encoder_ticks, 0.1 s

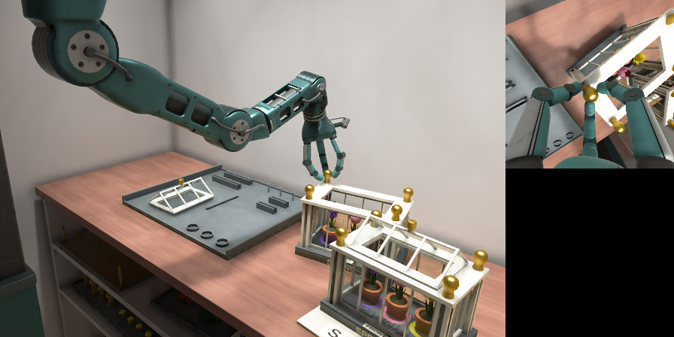R joints 6 54 58 10 -83 132, 685 -95 185, 0 -34 -94, -79 -58 21, 28, tips 0 -23 153, 19 11 153, -19 11 153. Torso joints 706. Base. Camera -224 -667 573, 69 64 -34, 69 -73 2
2118,2667,2707,2160,1106,3547,28,0,-23,153,19,11,153,-19,11,153,706,0,0,2048

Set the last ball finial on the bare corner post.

2153,2646,2753,2307,991,3233,29,0,-23,153,20,11,153,-19,11,153,706,0,0,2048
